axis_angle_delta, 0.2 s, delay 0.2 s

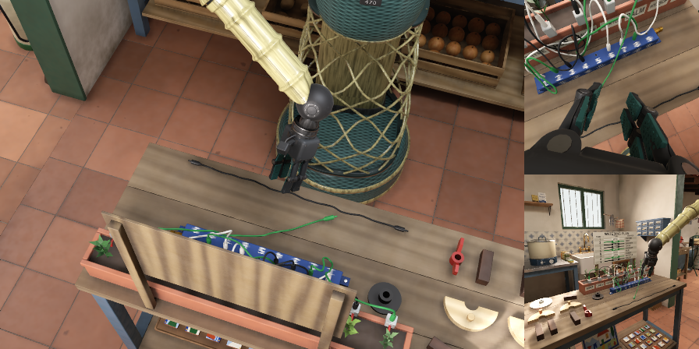R 751 -150 964, 40 -20 -89, -72 -67 -17, 44. Base. Camera 1556 -59 2308, -51 -10 -85, -18 98 0

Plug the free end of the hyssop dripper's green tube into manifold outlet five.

position: 1.1 9.9 0.0; rotation: 0.54 0.74 -0.40 16.8
base: 0.0 0.0 0.0
